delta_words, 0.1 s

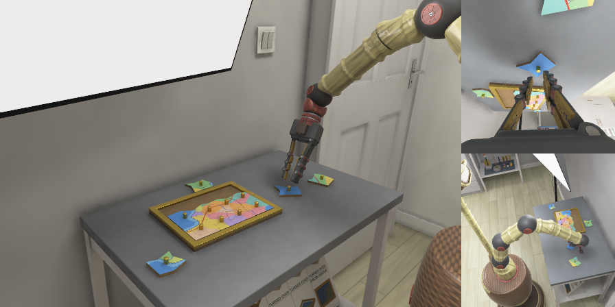R 196 467 1053, -35 84 -42, 78 0 -63, 24. Base. Camera 529, 0 35 94, 100 -1 0

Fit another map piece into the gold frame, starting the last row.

R right 1 down 5 near 1 B500500500
